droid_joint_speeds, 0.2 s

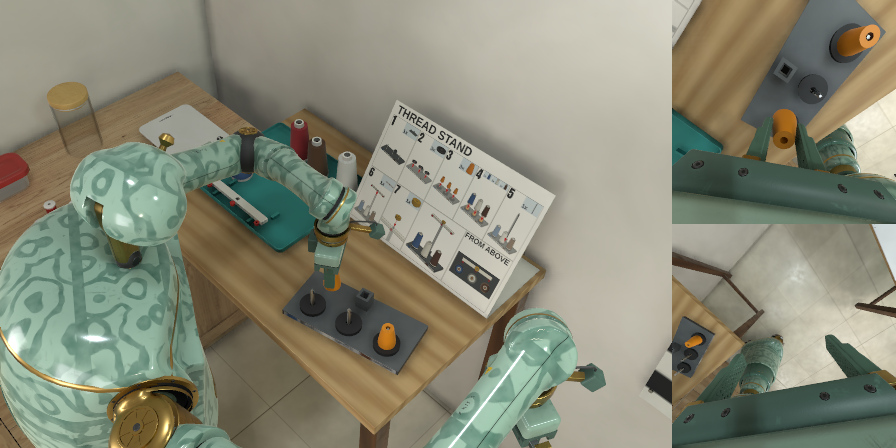R joints 119 50 -89 77 -136 143 153, 530 -355 325, 0 0 -100, 0 -100 0, 110. L joints 76 36 -68 115 126 -133 -86, 428 144 114, -1 1 -100, -48 -87 -1, 31. Torso joints 309. Base. Camera 168 -726 1236, 20 65 -73, 96 -29 0

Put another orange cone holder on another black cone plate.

[0.00, 0.00, 0.00, 0.00, 0.00, 0.00, 0.00, 0.00, 0.23, -0.56, -0.17, -0.44, 0.00, 0.01, 0.16, 1.00, 0.000, 0.000, 0.000, 0.00]
